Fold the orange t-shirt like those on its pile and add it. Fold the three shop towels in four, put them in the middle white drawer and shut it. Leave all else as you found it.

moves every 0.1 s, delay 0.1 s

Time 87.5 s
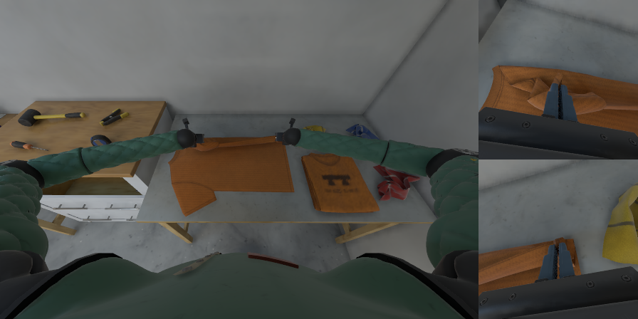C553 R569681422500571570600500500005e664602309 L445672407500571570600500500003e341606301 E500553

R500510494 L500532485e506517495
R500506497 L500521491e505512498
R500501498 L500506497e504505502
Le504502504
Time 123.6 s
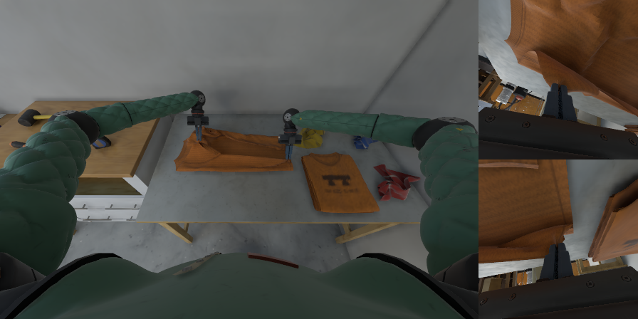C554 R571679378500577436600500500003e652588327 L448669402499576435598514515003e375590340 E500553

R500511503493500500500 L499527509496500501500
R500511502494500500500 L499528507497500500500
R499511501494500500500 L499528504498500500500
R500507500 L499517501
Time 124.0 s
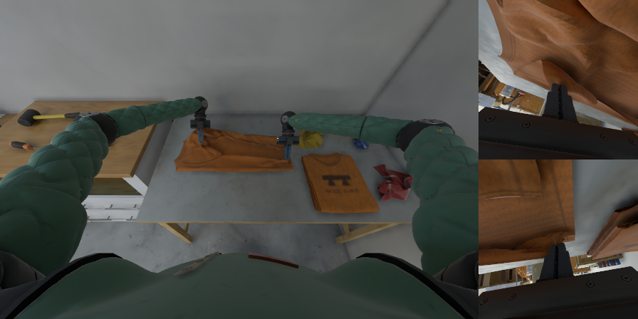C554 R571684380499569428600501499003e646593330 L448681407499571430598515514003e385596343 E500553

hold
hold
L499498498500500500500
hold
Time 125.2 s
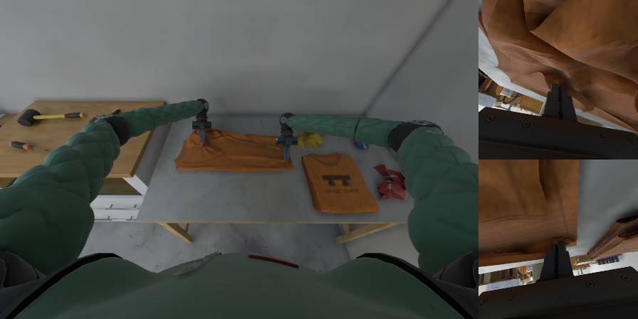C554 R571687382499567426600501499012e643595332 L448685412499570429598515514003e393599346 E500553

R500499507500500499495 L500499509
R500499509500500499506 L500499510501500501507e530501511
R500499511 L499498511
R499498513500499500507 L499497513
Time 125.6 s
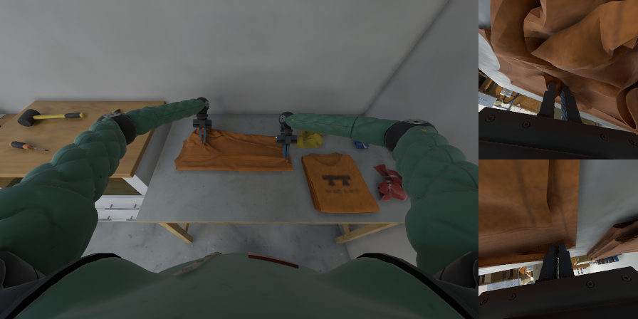C554 R571688385499567425600500499006e640595334 L448686417499570429598515514011e398599348 E500553

R499497515 L499496514
R499496516501500500506 L499494515501501499507
R499494515504500500500 L500491515504503498500
R500492513508500500505 L498488515508505496506
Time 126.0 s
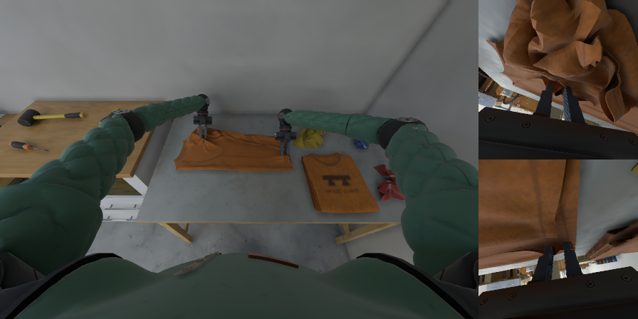C554 R571687392500567426600500500019e636595337 L448685424499571429598515514018e405598351 E500553

R500487510510500500500 L497481514511507494500
R500483508511500500506 L495477514513508494506
R499480508512500500500 L495477515514508494500e496485504
R499479509512500500503 L495480518514507494503e499487504
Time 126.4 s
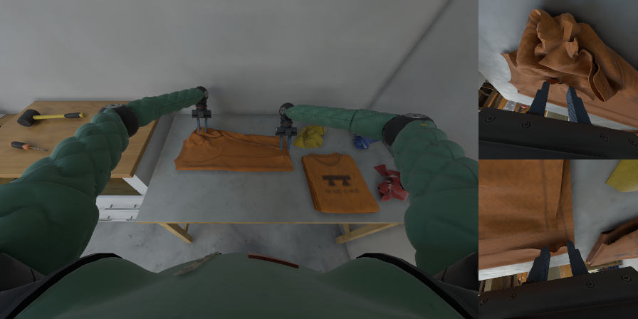C554 R571683397500576435600500500030e639591336 L447678431498581441600506506030e400592350 E500553

R499479509513500500500e506485500 L495483523515504496500e502490504
R500478508516500500503 L494489525516501498500e504493505
R500477507517500500500 L494490528516500500500
R500476506515501500500 L494492528516500500500
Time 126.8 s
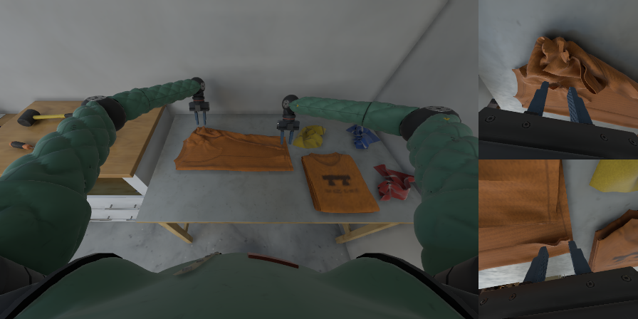C554 R571674402500588452600500500036e646583333 L445671441500592460600500500033e393585350 E500553

R499484503509500500500 L496494518510500500500
R499494501503500500500 L498497505503500500506
hold
R499499499500500500500
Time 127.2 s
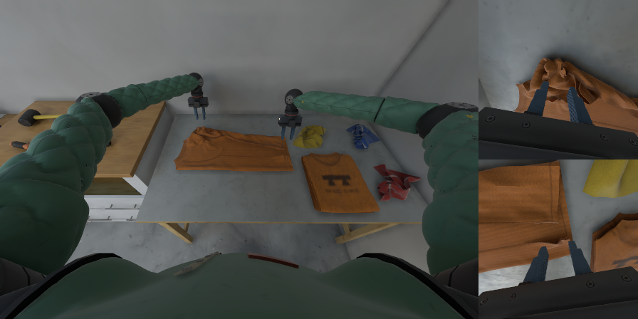C554 R571668404500594466600500500036e651578331 L444669449499596474600500499033e392583351 E500553

L499499499501500500497
L499498498
hold
hold
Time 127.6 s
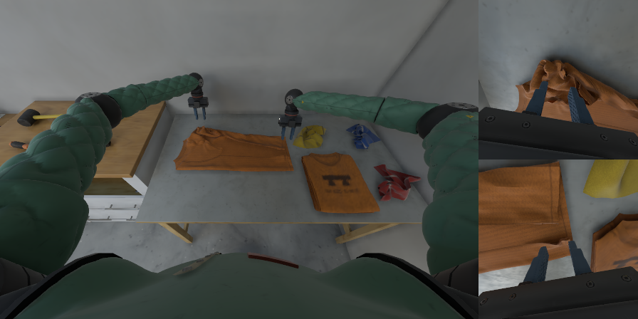C554 R571668404500594466600500500036e651578330 L444669449499597474600501499036e392583350 E500553

hold
L503511500495500500493
L506523501490500500486
L507527500488500500500
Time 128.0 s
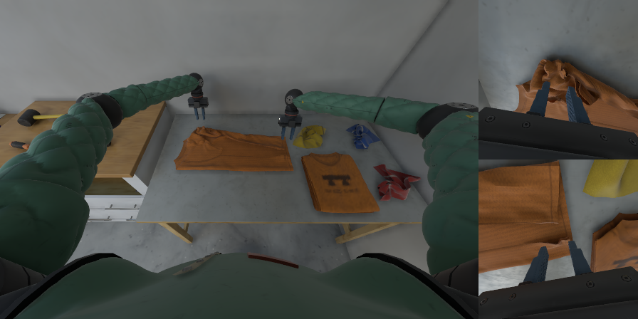C554 R571668404500594466600500500036e652578330 L444671450499596472600500500029e395584351 E500553

L504522498489500500500
L502517495494500500500
L499514493
L497512492500500500500
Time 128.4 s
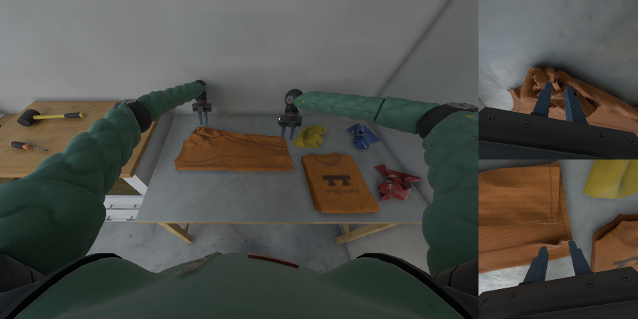C554 R571668403499594465600500500036e651578329 L446682449500591457600500500022e412592354 E500553

L499509492
L500505494
L499502497
hold
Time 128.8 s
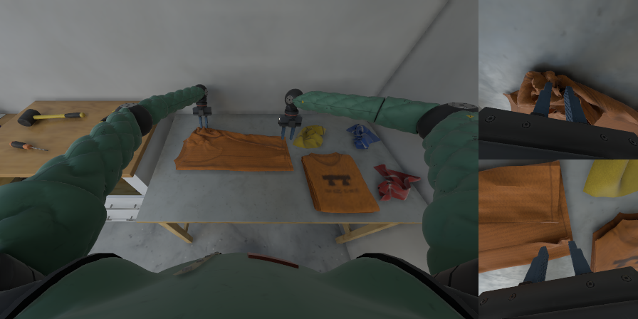C554 R571668404500594466600500500036e652578330 L446686448500590457600500500022e412595354 E500553

hold
hold
hold
hold
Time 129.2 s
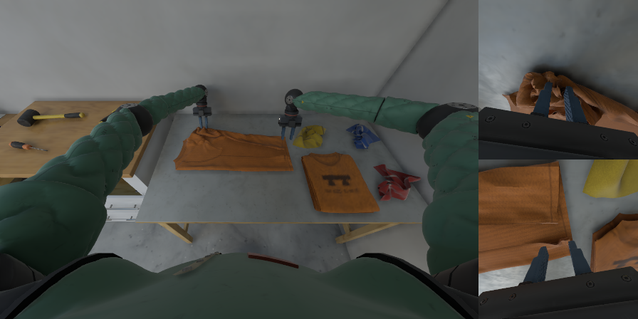C554 R571668403499594466600500500036e651578330 L446686448500590457600500500022e412595354 E500553

hold
L500498498500500500490
hold
hold
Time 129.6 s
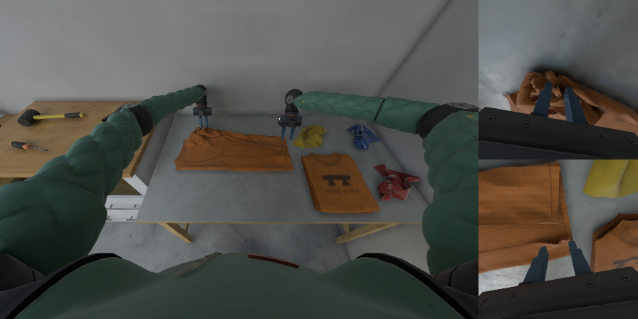C554 R571668404500594466600500500036e651578330 L446686448500590457600500500022e412595354 E500553

L499498497500500500496
hold
hold
L499498498501500500495
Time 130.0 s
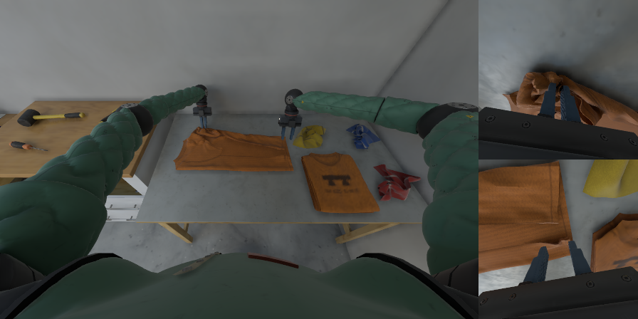C554 R571668404500594466600500500036e651578330 L446686448500590457600500500010e412595354 E500553

L499498498501500500495
L499498497500500500500
L499498497
hold
hold
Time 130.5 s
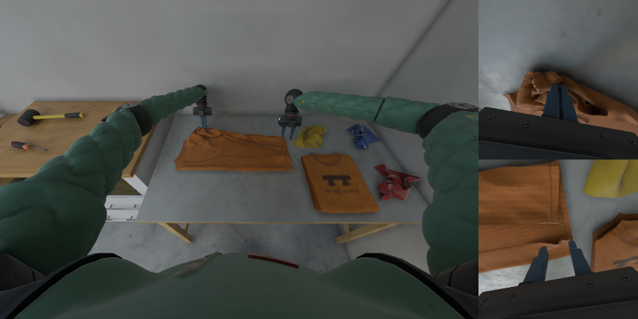C554 R571668404500594466600500500036e651578330 L446686448500590457600500500004e412595354 E500553

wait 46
L499495497502500500500
L499487495505500500500e496494501
L499479492507500500500e481488498
L499471490508500499500e474487495
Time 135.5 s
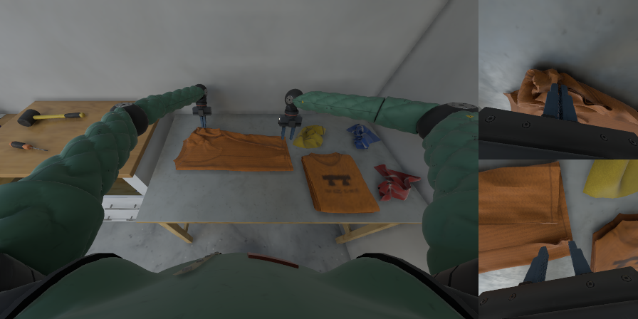C554 R571668403499594466600500500036e651578330 L446684447499592460600501500004e406592353 E500553

L499470489509500499500e474488494
L500472490510500500500
L500474491511500500500
L500476491511500499500
